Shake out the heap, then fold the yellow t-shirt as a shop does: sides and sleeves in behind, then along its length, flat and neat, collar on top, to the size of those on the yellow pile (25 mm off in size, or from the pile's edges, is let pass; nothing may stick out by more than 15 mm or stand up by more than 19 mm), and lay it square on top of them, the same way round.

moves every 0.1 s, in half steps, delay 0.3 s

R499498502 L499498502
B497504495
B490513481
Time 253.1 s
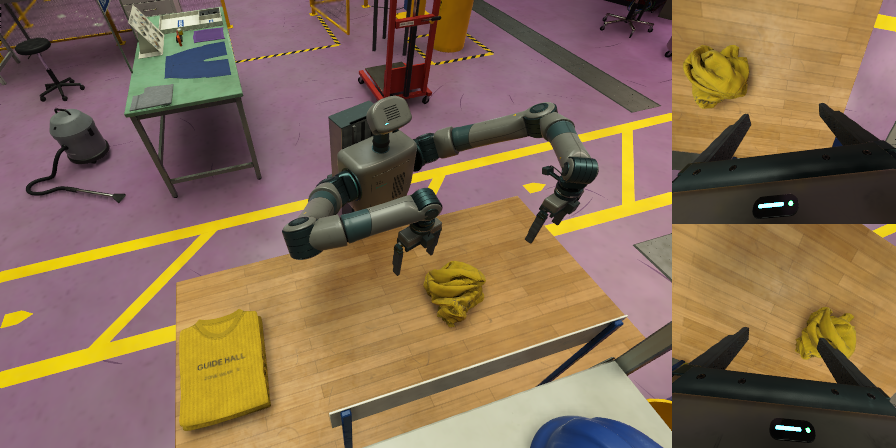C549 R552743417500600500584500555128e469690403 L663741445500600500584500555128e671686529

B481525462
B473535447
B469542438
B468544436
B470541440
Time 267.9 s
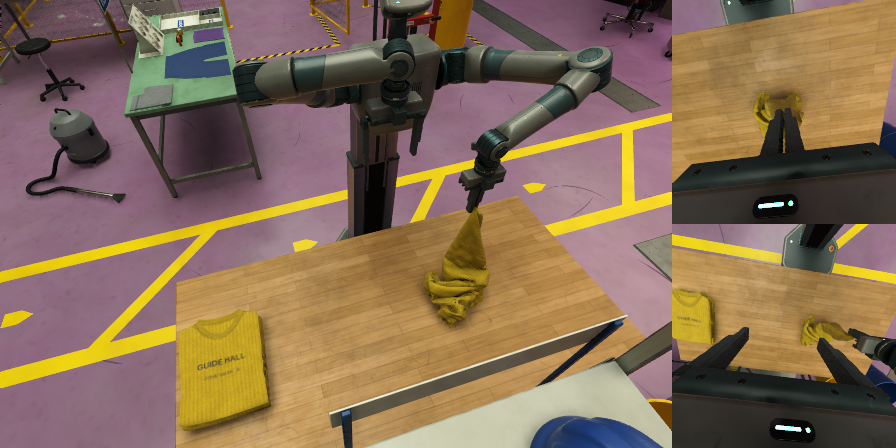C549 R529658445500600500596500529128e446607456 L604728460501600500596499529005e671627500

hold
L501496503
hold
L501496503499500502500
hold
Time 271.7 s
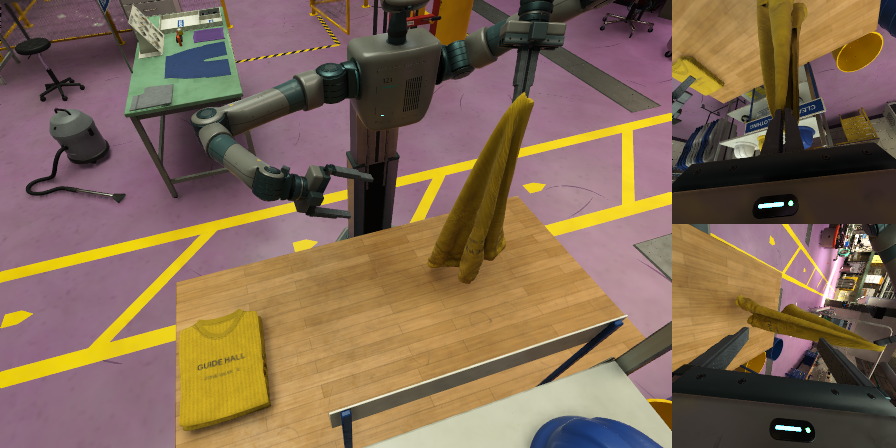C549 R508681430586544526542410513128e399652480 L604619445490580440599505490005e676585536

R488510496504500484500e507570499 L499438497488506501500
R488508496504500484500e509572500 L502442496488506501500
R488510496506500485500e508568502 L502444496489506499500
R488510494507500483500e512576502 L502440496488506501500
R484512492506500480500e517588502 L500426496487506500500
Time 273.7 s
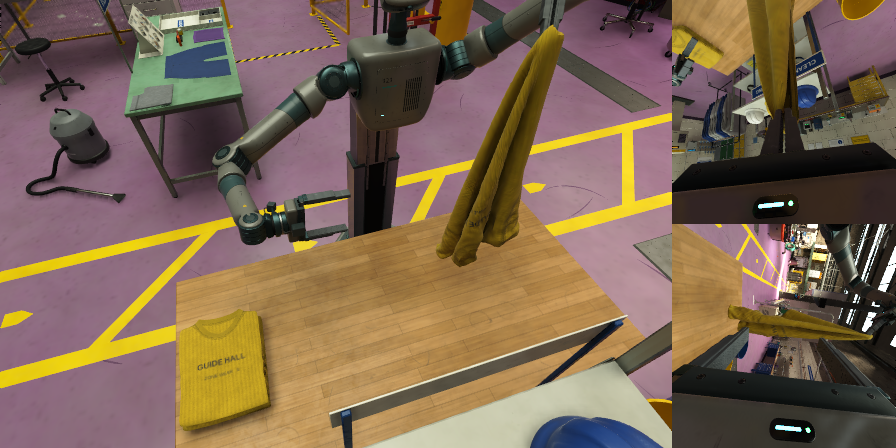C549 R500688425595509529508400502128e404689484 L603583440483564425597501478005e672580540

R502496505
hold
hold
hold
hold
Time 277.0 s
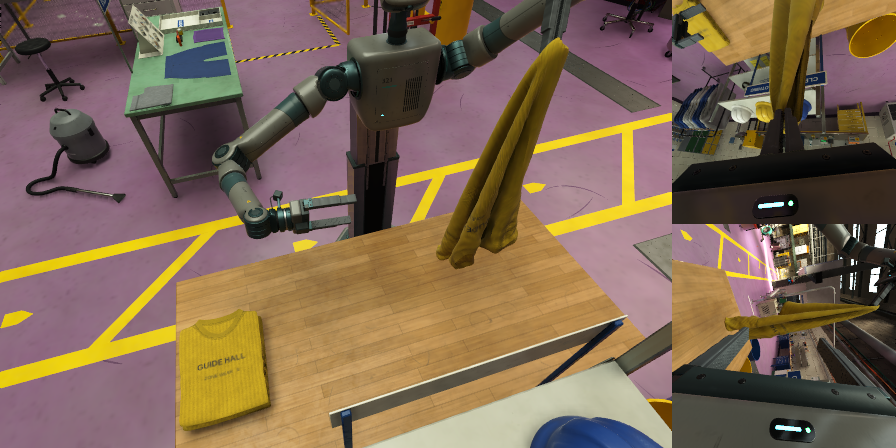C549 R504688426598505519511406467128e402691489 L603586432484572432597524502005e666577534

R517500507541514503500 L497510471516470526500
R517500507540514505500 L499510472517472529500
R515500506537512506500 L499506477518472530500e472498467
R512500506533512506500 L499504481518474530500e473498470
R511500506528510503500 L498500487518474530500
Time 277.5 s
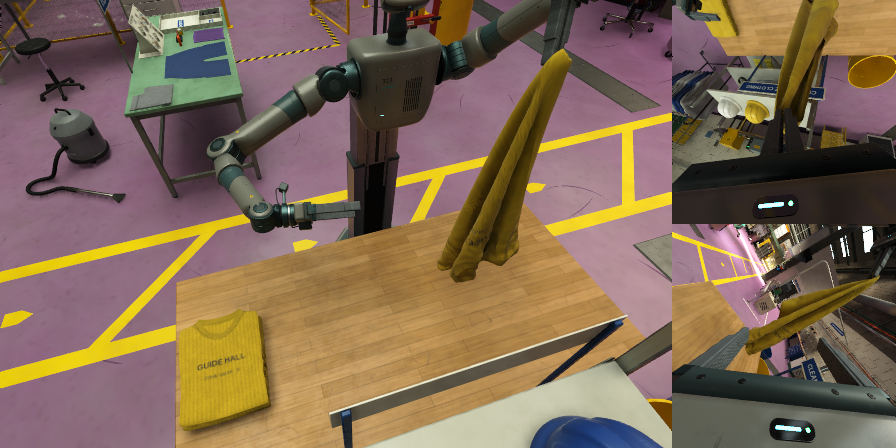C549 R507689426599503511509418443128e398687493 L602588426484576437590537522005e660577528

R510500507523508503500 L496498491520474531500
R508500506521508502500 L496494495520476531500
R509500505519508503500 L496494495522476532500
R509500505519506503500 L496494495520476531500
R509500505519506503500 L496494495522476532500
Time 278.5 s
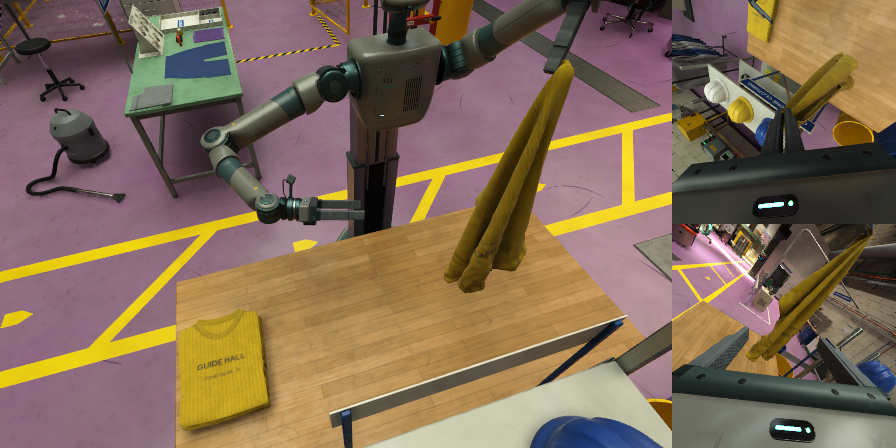C549 R511690427600506501504445417128e394680496 L600588420470583453554556563005e652577518

R508500506517508502500 L496492495522476532500
R508500506517506502500 L494492495520476531500
R506500505520506501500 L494492495520476531500
R508498506520506501500 L494492495520476531500
R508498506519506503500 L496492495522476532500
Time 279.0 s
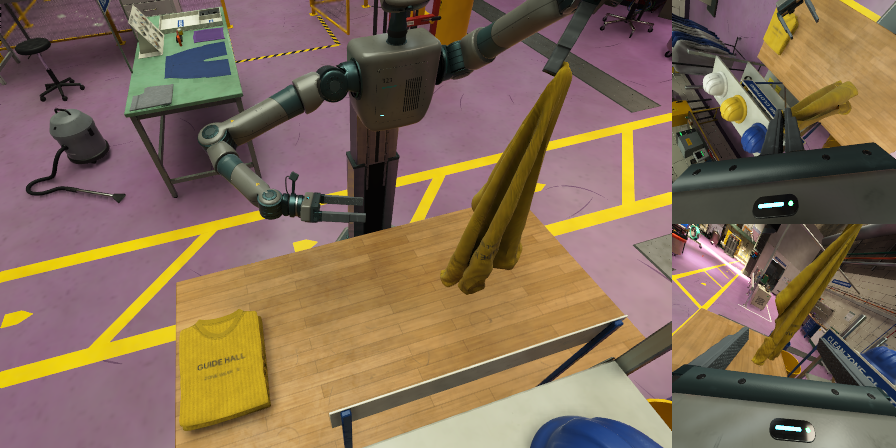C549 R512690427600508497501455411128e393677497 L598587418460582459533555577005e649579514

R508500506519506503500 L496492495522476532500
R507500504519508503500 L497492494522474532500
R508500506519508503500 L495492493522476532500
R508500506519508503500 L495490493522476532500
R508500506519506503500 L494490495520476531500
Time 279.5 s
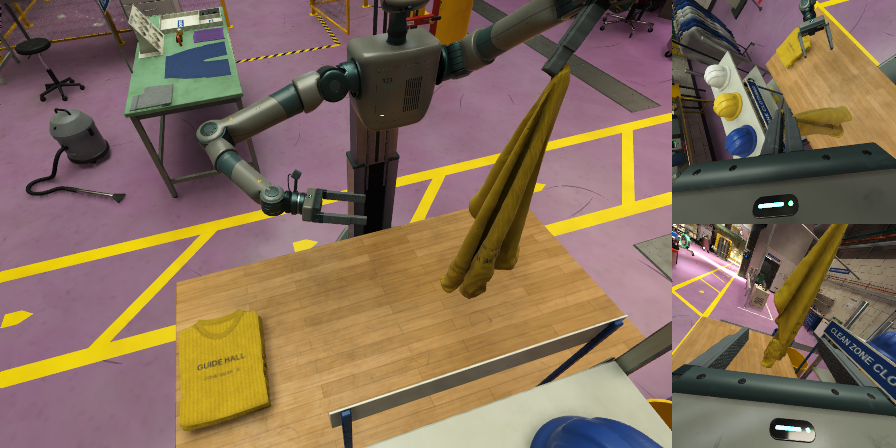C549 R513690428599510494498467406128e392674497 L597586416450578463509547588005e648582510

R506500505519506503500 L495490493520476531500e503510490
R508500506519506503500 L495490493520474531500e505510491
R508500506519506503500 L497490494522476532500e505512491
R508500506519506503500 L497490494522476532500
R508500506520506501500 L497490494522476532500
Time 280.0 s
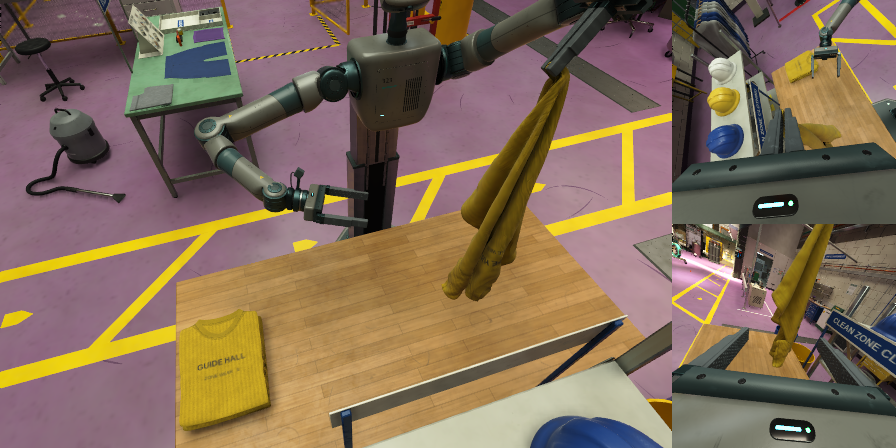C549 R514691428599513491493480402128e391671498 L595585414439571465484532593005e649584508

R508500506520508501500 L496490491522476532500
R508500506517508502500 L495490493520476531500
R506500505515506501500 L497490494517478527500
R504498505512504502500 L499492497513482523500
L500494500
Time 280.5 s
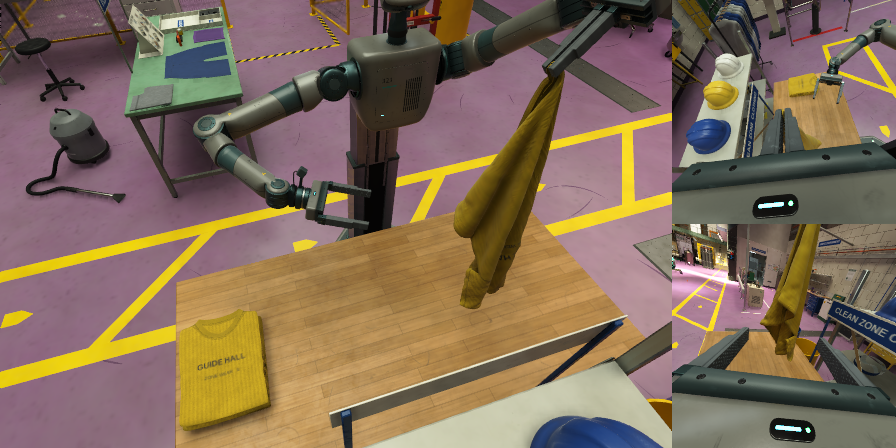C549 R516691429598516488489493401128e391669498 L594583411431563464464512592005e651586507

R503498504 L501496503504494509500
L501496503503498504500
hold
hold
hold
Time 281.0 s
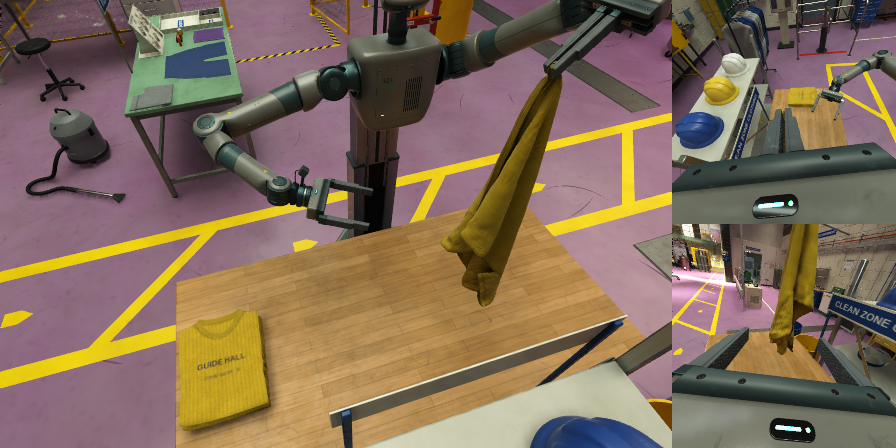C549 R516691429598518487487500401128e391668498 L593582410427557462454501589005e655588508

L503498506
L503494506
L503478506
L502458505
L502442505
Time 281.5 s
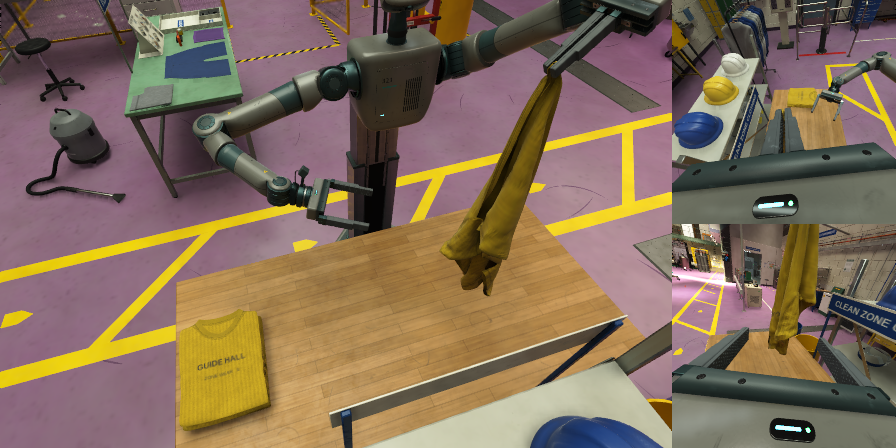C549 R516691429598518487487500401128e391668498 L593582410427557463454500589005e654588508

L500436504
L500434504
L502438505
L501456507
L501480507
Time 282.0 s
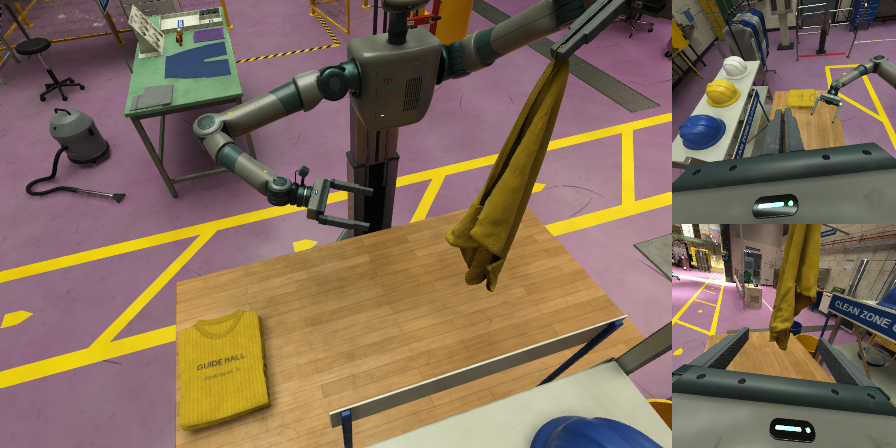C549 R517691429598518487487500401128e391668498 L593575410427557463455500589005e647585506

L501512507
L505538507
L507554508
L507562508
L503564508
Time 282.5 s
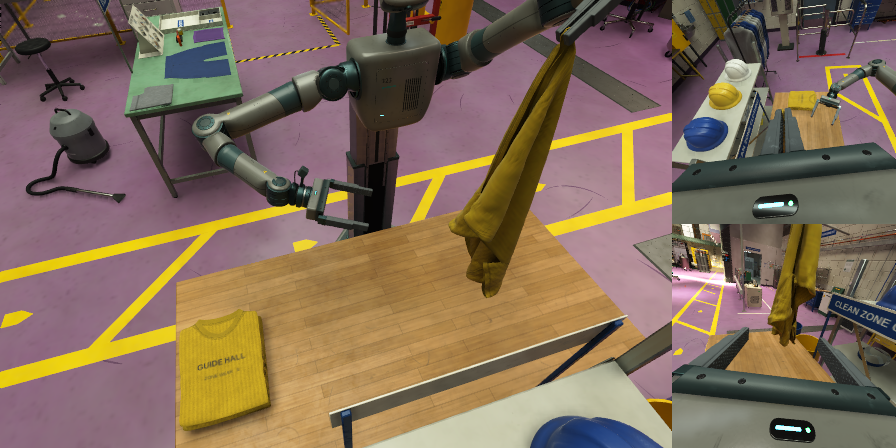C549 R516691429598518487487500401128e391668498 L593569410427558463454500589005e635582502

L499566506e560526515
L497566505
L499564506
L503564508
L505564507
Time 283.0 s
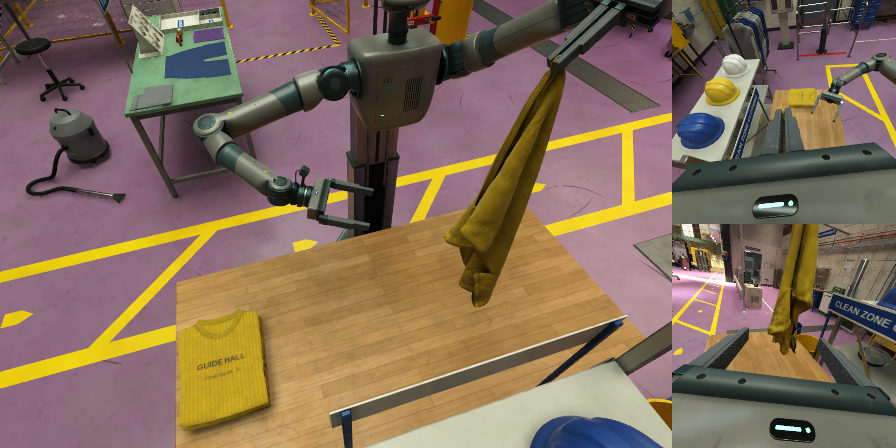C549 R517691429598518487487500401128e391668498 L593581410427557462454500589005e652587507

L505564507
L503556506
L502536505
L500508504
L500476504
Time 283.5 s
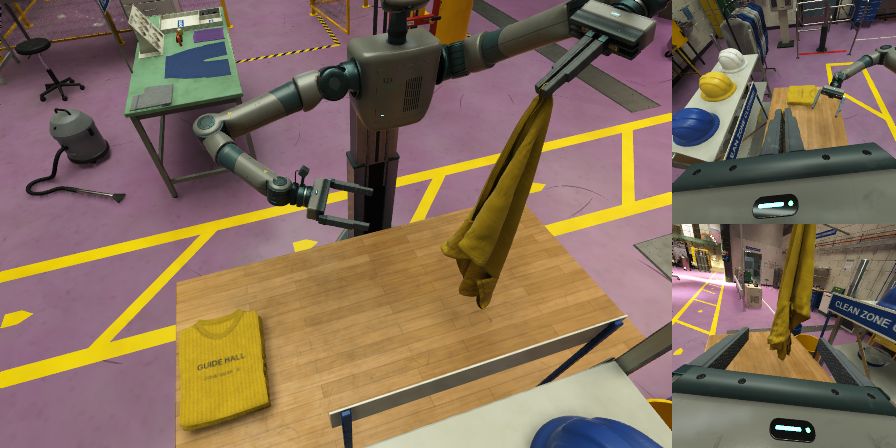C549 R517691429598518487487500401128e391668498 L593594410427557462454500589005e662592510

L502452505
L502438505
L502434505
L502432505
L503432504
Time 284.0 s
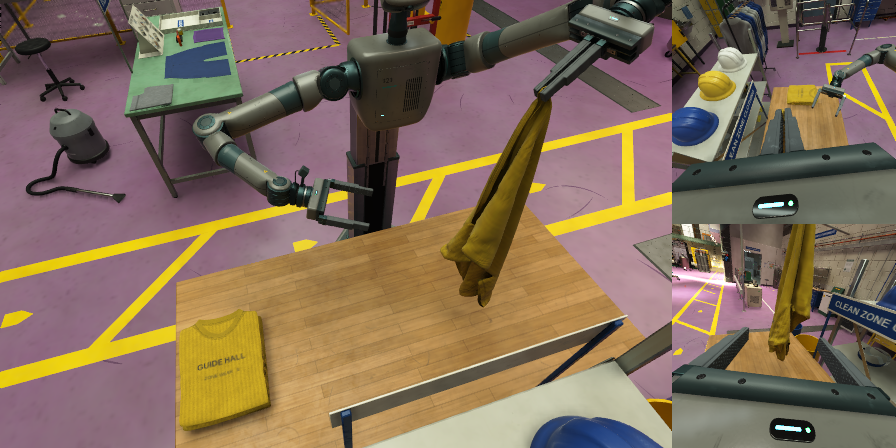C549 R516691429598518487487500401128e391668498 L593594410427557463454500589005e663593510

L503432504
L503432504
L502430505
L502430505
L502432505
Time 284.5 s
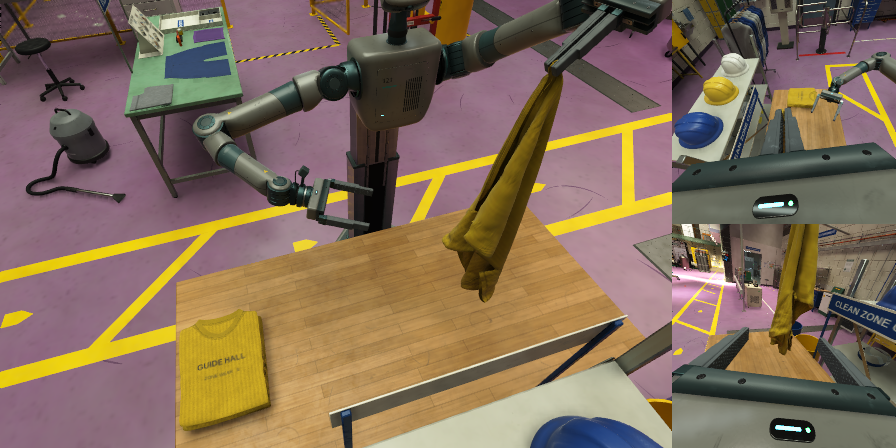C549 R516691429598518487487500401128e391668498 L593582410427557463454500589005e654588507

L501448507
hold
L501500507
L503528506
L505550507e582518525
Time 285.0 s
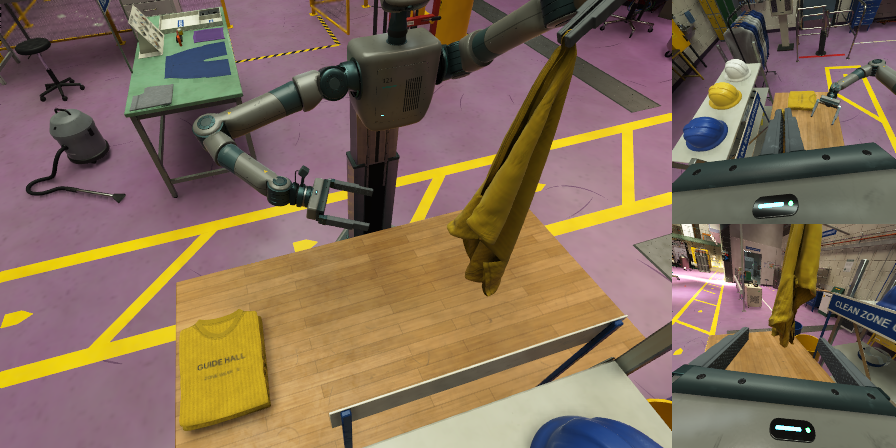C549 R516691429598518487487500401128e391668498 L594569410427557463455500589005e637583502

L507560508
L504564509
L501566507
L497566505
L499566506
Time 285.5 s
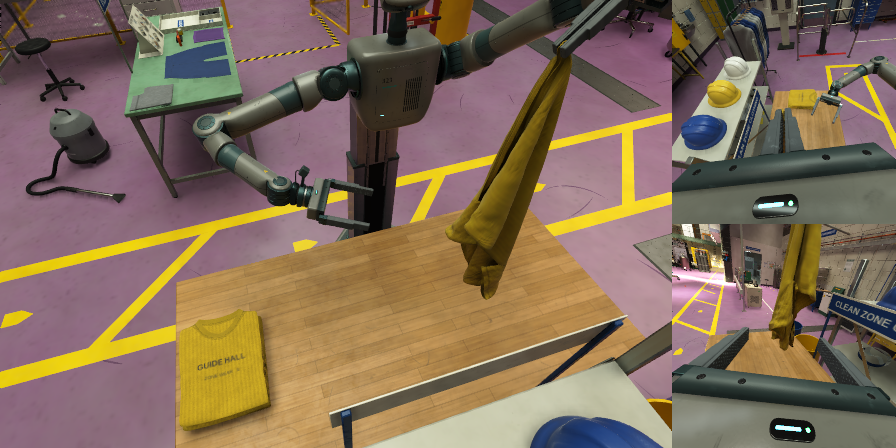C549 R517691429598518487487500401128e391668497 L594575410427557462454500589005e645584505

L502564505
L505564507
L503564506
L503560506
L502544505
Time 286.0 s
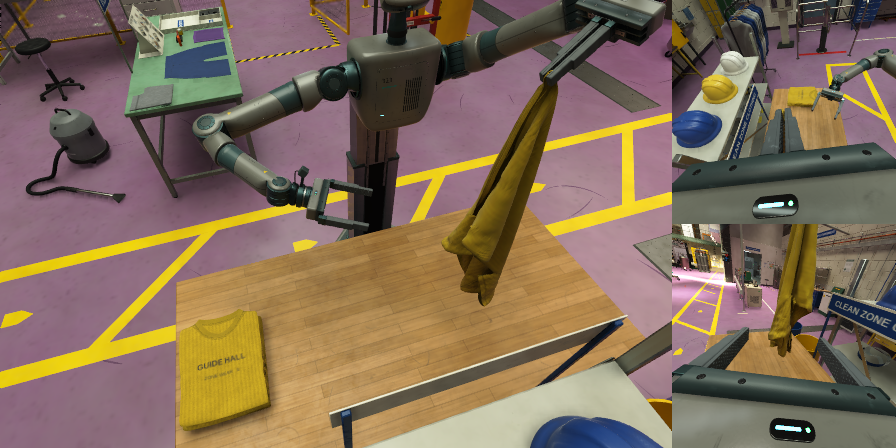C549 R516691429598518487487500401128e391668498 L593588410427557462454500589005e657590509

L500514504
L500450504e464478488
L502394505e425454479
L501392507e423454478
Le446470483
